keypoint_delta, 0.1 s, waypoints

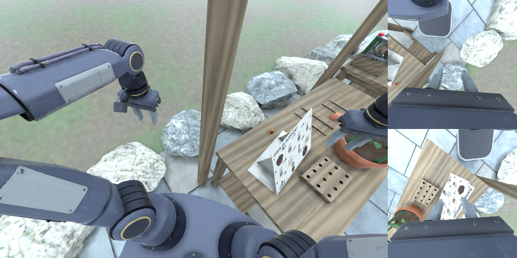R 454 421 244, 0 100 0, -96 0 28, 46. L -161 422 346, 0 100 0, -96 0 28, 46. Base. Camera 900, 0 81 58, 100 0 0

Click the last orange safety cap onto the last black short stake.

R501500499500500498500500497 L501499498500500500500500499 B518522500
